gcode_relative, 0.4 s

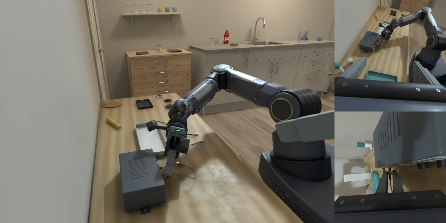R 473 -194 46, 46 77 -45, -2 -49 -87, 10. L 375 111 332, 2 -83 -56, -99 -8 8, 110. Camera 606 258 431, -27 -88 -39, -95 30 -3

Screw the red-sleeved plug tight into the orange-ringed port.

T1 G91 G1 X0.2 Y-0.2 Z0.0 A-1.0 B-0.2 C0.0 S22.4
T2 G91 G1 X0.0 Y0.1 Z0.0
